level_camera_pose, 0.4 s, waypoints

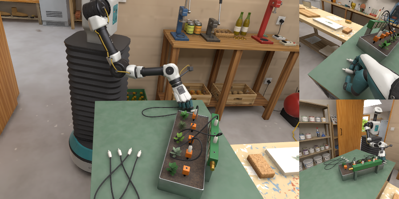R 277 705 1046, 35 93 12, 32 0 -95, 10, tips 17 29 106, 17 65 108, 6 43 74, -10 40 66, -21 39 59. Base. Camera 701, 5 54 84, 100 -9 0
R569676512535593512532500405010t500500500i500500500m500500500r500500500l500500500 B500500500

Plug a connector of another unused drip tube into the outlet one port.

R569677511535593512532500405006t500504501i500495501
